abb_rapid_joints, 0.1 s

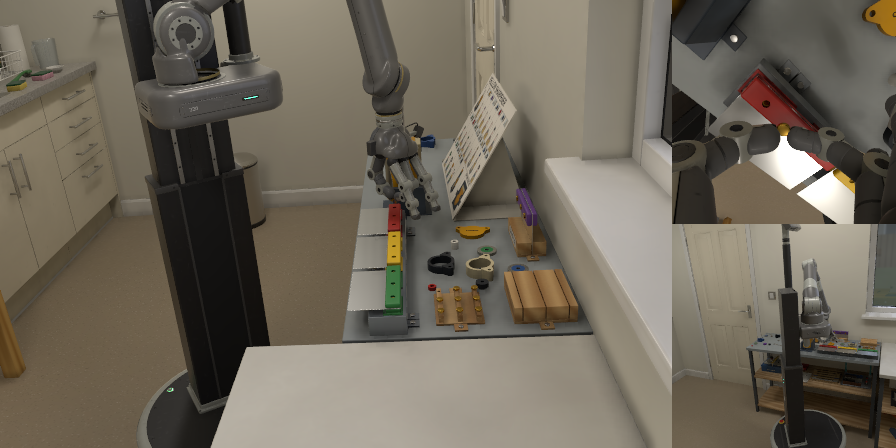R joints -80 49 -20 122 50 20 -5, 263 372 865, 1 0 -100, 98 20 1, 5, tips 0 -16 158, 30 101 174, 0 13 160, -30 100 174. Torso joints 897. Base. Camera 1583 -362 1457, -84 37 -39, 44 89 -10
MoveAbsJ [-80.0,49.1,-19.9,122.3,50.5,20.5,-4.5], vmax, fine, tool0;
g_MoveTo 5.5;
Set_thumb [0.0,-15.7,158.1];
Set_index [30.3,101.1,173.6];
Set_middle [0.0,13.1,160.1];
Set_ring [-30.3,99.8,173.8];
Set_torso [897.0];
Set_base [0.0,0.0,0.0];

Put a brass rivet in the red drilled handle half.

MoveAbsJ [-81.2,50.2,-18.6,122.4,53.8,19.1,-1.3], vmax, fine, tool0;
g_MoveTo 0.0;
Set_thumb [0.0,-13.3,156.7];
Set_middle [0.0,8.3,157.4];
Set_ring [-30.3,99.7,173.9];
